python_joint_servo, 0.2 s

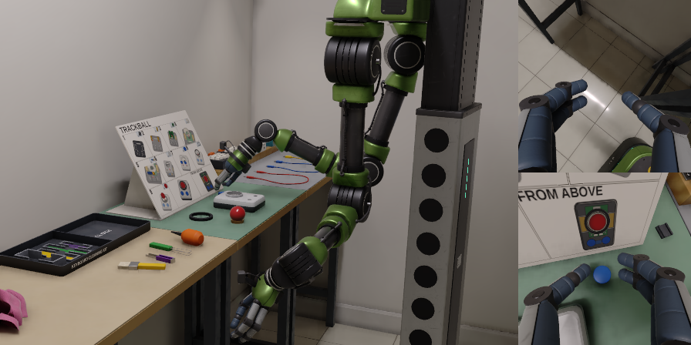R joints -25 9 106 14 -72 102, 605 -15 844, 61 -19 -77, -6 -98 19, 35, tips 0 -27 145, 12 25 146, -12 25 146. L joints 93 -11 97 49 -101 28, 211 553 659, 44 37 -82, 64 -77 0, 44, tips 0 31 145, 12 -30 147, -12 -30 146. Torso joints 540. Base. Camera -529 1839 1379, 46 -86 -22, -88 -48 2
right.servo_j([-0.434, 0.156, 1.856, 0.242, -1.264, 1.776])
right.gripper.move(0.035)
right.move_thumb(0.000, -0.027, 0.145)
right.move_index(0.012, 0.025, 0.146)
right.move_middle(-0.012, 0.025, 0.146)
left.servo_j([1.615, -0.191, 1.685, 0.853, -1.768, 0.482])
left.gripper.move(0.044)
left.move_thumb(0.000, 0.031, 0.145)
left.move_index(0.012, -0.030, 0.147)
left.move_middle(-0.012, -0.030, 0.146)
torso.move(0.540)
base.move(0.000, 0.000, 0.000)

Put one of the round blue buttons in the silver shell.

right.servo_j([-0.437, 0.151, 1.842, 0.241, -1.247, 1.773])
